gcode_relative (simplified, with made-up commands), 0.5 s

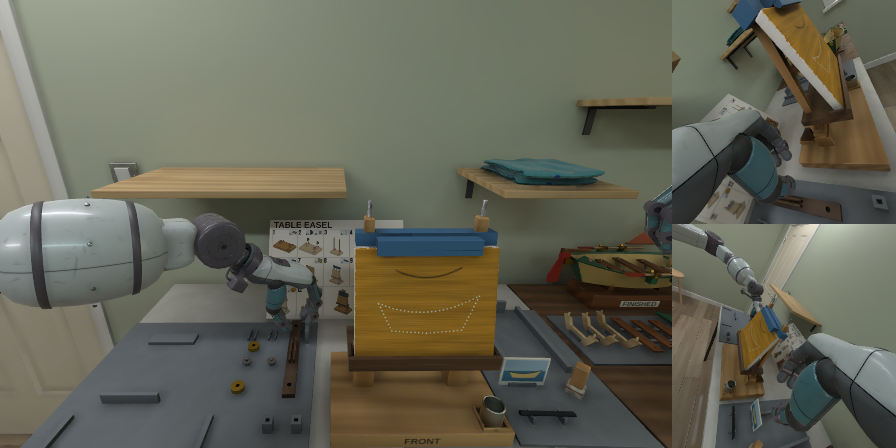R 646 -511 1206, 11 17 -98, 55 81 21, 34, tips 21 31 153, 33 85 154, 9 86 154. L 790 83 973, 7 -7 -99, -54 83 -10, 26, tips 21 -35 153, 33 -81 155, 9 -81 155. Base. Head 0 20. Camera 242 0 1390, 94 0 -34, 0 -100 0

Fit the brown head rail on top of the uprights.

T1 G91 G1 X0.0 Y0.0 Z0.0 A0.0 B0.0 C0.0 S34.0
T2 G91 G1 X44.5 Y14.5 Z-58.7 A3.0 B2.4 C-19.4 S25.8
